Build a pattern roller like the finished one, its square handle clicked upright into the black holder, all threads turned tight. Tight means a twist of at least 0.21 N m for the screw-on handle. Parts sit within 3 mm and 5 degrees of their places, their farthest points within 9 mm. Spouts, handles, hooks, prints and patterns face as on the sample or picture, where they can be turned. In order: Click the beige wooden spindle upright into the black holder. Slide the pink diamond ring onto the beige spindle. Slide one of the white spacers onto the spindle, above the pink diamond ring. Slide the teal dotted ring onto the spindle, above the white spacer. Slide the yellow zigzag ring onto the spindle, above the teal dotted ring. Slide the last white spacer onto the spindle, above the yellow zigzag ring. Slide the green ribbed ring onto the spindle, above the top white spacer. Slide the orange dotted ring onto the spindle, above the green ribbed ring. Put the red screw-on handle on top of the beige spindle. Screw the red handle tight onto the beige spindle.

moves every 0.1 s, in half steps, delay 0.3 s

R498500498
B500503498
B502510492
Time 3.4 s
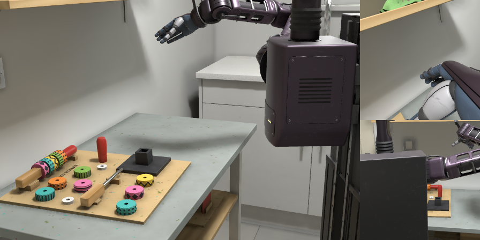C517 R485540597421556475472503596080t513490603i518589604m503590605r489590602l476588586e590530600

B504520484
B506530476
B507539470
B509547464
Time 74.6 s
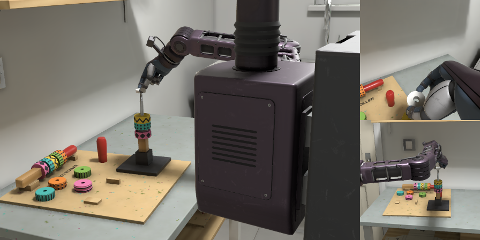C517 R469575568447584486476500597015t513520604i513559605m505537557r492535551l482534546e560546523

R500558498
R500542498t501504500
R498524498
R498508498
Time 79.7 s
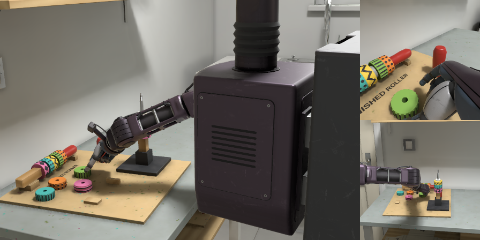C517 R429627553436577501501499600042t513502605i513577606m505537562r492533556l482533550e519569519

Rt500505500i500495500m500500499r500500499l500500499
R500502498t500499500i500498500m500500501
Rt500506499i500492499m500500499
R500496498t501511499i501488498m500500497r500500498l500500498
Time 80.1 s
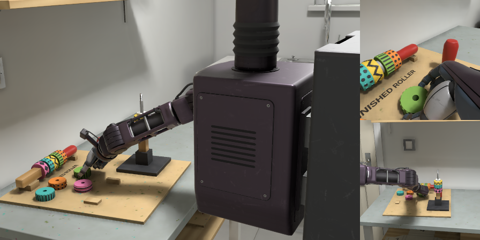C517 R425631553436577501502500600032t513509605i513570606m505537562r492533556l482533550e514572516

R500484498t501513499i501488499m500500497r500500497
R500470498t501515498i502486498m500500497l501500498
R502446498500498500500t501516498m500500497r500500498l501501498e513464515
R506426499500496500500r500500498
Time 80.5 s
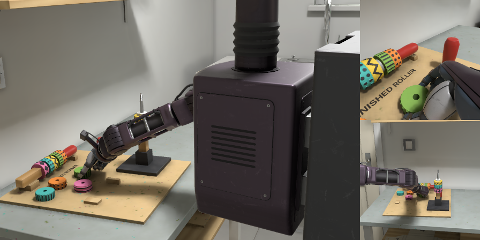C517 R425632553436577501502500600030t513509604i512567605m505537561r492533554l482533549e514572516

R508406501500494500500t501514498i501485498m500500497r500500498l500500498
R510394503500492500500
R512386503500490500500m500500498r500500498l500500498e534436519
R514384501500490500500
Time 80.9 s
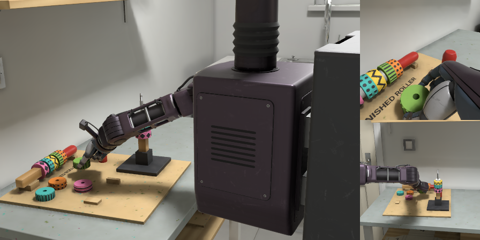C517 R425623553436577501500500600029t513510604i513567605m505537557r492533551l483534546e516566519

R514386501500490500500m500501498
R514386503500490500500r499501499l500501499
R514384503500490500500
R518390504500490500500e528450502
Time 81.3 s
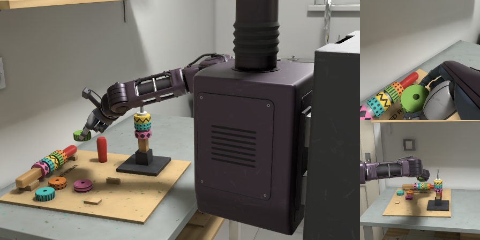C517 R428601554436577497495499600029t513510604i513567605m505537555r492533549l482534544e523554523

R533408509500490500500
R555430517500490500500i501486498r500501499
R580462527500490500500
R598484532500490500500
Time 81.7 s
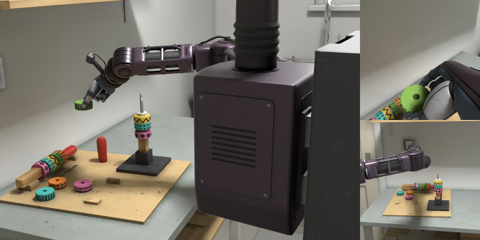C517 R430579555436577492488500599029t513510604i513567605m505538553r491534548l482535543e529545524

R604498533500490500500
R602502533500492500500
R594506530500492500500
R584508525500494500500
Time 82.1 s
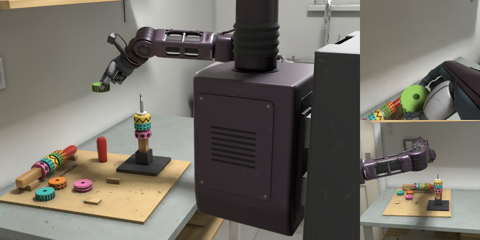C517 R442569559437577489482500598029t513510604i513567605m505538553r491535547l482535543e543543525

R563508519500494500500
R541504512
R518500504
R504500500500500498500
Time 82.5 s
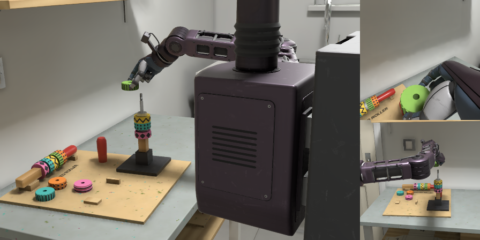C517 R464570567437576485476500597029t513510604i513567605m505538553r491535547l482535543e559546523

hold
hold
hold
R500500498
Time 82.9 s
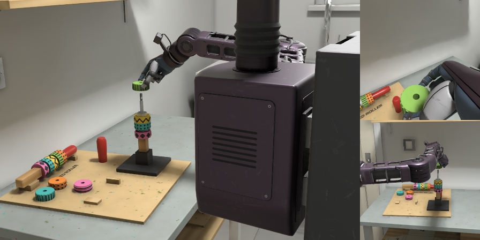C517 R470571568438577484474500597029t513510604i513567605m505538553r491535547l482535543e563547522

R500504498
R500514498
R498522498
R498536498
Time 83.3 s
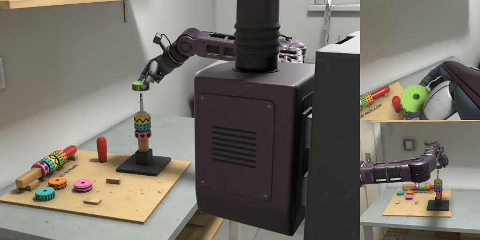C517 R470571569438577483474500597029t513510604i513567605m505538553r491535547l482535543e563547522

R500548498
R500558498
R500560498
R500546498
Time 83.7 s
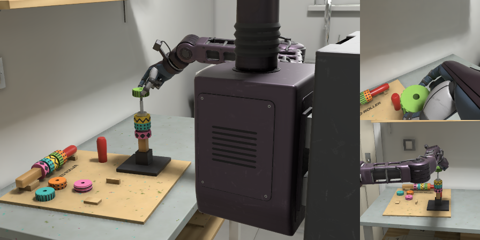C517 R469576569438577484474500597029t513510604i513567605m505538553r491535547l482535543e563548522

R500528498
hold
hold
hold
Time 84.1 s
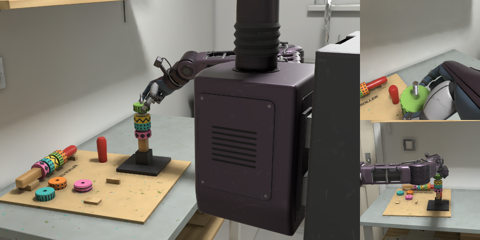C517 R469588569438577483474500597029t513510604i513567605m505538553r491535547l482535543e563550522

Rt500507499i501493499
Rt500501500i500499500
Rt500498500i500502500
Rt500496500i500504500
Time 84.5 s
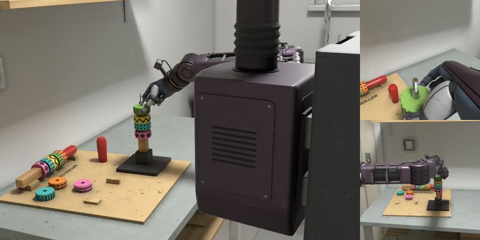C517 R470589569438577483474500597030t513510604i513567605m505538553r491535547l482535543e563551522

Rt500496500i500504500
Rt500498500m500500501r500500501l500500501
Ri500502500m500499504r500499503
Rm500498506l500498504
R500488498500498500500t500497500i500504500m500499506r500499505l500499503
R504468498500496500500m500500505r500500504e504490496
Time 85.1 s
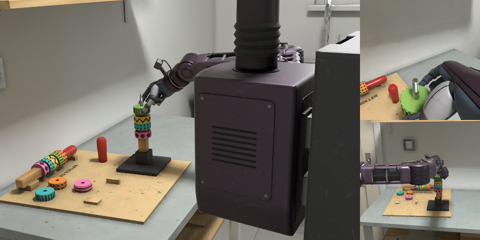C517 R469589569438577483474500597037t513505604i513572605m505538553r492535547l482535543e563551522

R506442499500492500500r500500503l500500501e506484497
R508418499500486500500r500500502l500500501e502482498
R493416491500482500500m500500501r500500502l500500501e492484501
R468434479500482500500l500500501e473482506
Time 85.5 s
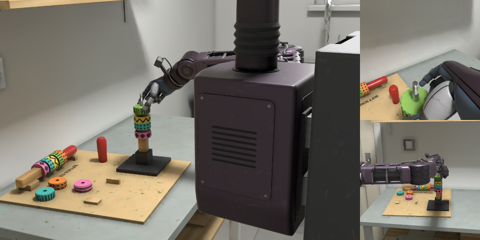C517 R470586569438577483473500596040t512503604i513575605m505536560r492534553l482534547e563550522

R437460466500482500500l501499502
R414482454500482500500
R402496449500480500500
R398500447500480500500
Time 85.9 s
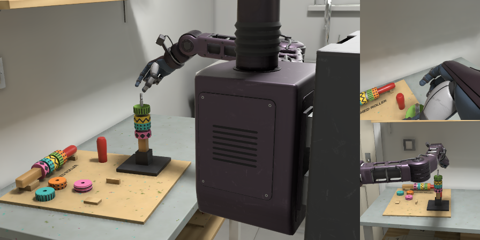C517 R468571567440577476463500593041t513502604i513576605m505536562r492534555l481534548e562546523

R400500447500482500500
R404504448502482502500
R416522453502484502500e428500498
R433548462500486500500
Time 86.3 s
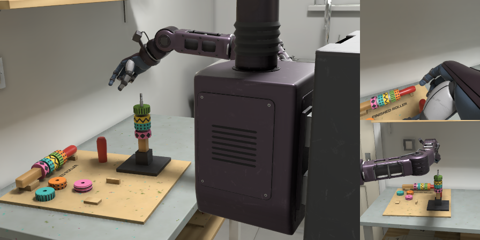C517 R450569558445577468451500587041t513502604i513576605m505536562r492534555l482533550e548544525

R450572474500488500500
R464594481500490500500
R471604483500492502500
R475606484500494502500
